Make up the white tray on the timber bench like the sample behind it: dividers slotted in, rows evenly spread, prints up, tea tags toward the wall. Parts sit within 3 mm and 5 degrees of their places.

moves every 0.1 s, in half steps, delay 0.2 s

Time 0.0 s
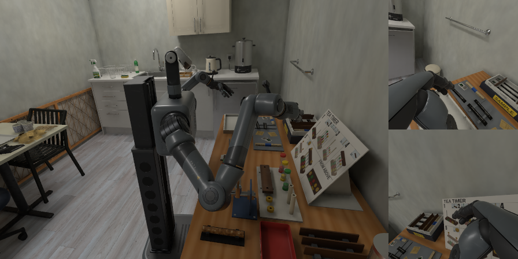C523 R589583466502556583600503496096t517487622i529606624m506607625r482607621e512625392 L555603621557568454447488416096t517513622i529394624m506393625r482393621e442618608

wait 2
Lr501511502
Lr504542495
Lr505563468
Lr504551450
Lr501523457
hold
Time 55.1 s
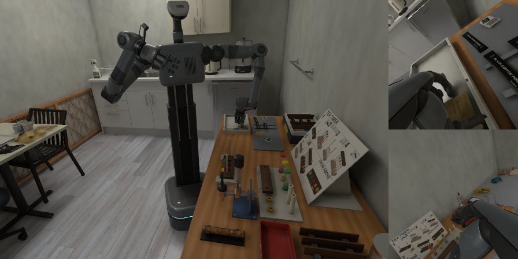C523 R479529493580556524527503404096t517487622i529606623m506607625r482607621e385570545 L577662613497599484499484401029t517485608i527422609m506456575r487460567e606537628

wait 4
L500498500
L500490500
L500480500
L500470500
L500468500
L500478500
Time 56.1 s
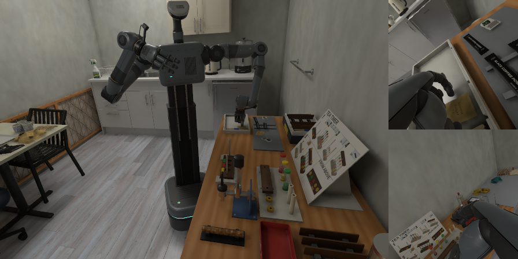C523 R479529493580556524527503404096t517487622i529606623m506607625r482607621e385570545 L577658613497599484499483401029t517485608i527422609m506456575r487460567e606533629

hold
hold
hold
L508498488501488493500
L516494476504474485500
L523490466506462478500
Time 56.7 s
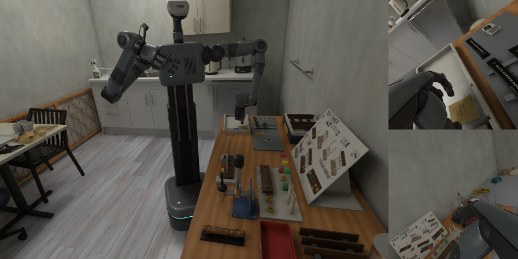C523 R479529493580556524527503404096t517487622i529606623m506607625r482607621e385570545 L577655613498599484500484401029t517485608i527422609m506456575r487460567e606531629

L527490460503456477500
L533492455498452479500
L538492451493450488500
L542494451490448498500
L545496448487448506500
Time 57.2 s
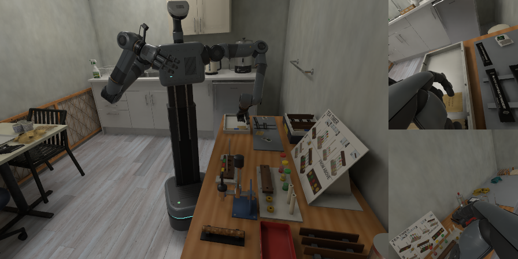C523 R479529493580556524527503404096t517487622i529606623m506607625r482607621e385570545 L585653603521597489534482408029t517485608i527422609m506456575r487460567e606533627

L546502450491450515500
L545508453497452523500
L541518454503456527500
L537524458507460527500
L527524467508468523500
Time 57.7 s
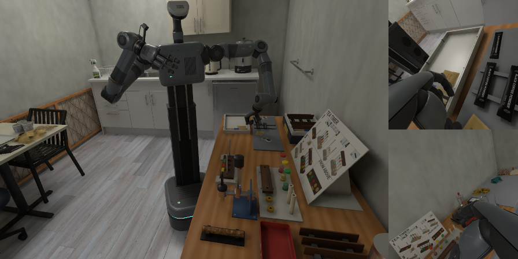C523 R479529493580555524527503404096t517487622i529606623m506607625r482607621e385570545 L598654589512599495577487437029t517485608i527422609m506456575r487460567e606537626

L519520479504478515500
L509510490
L501502497500498500500
hold
L500500500500500500500
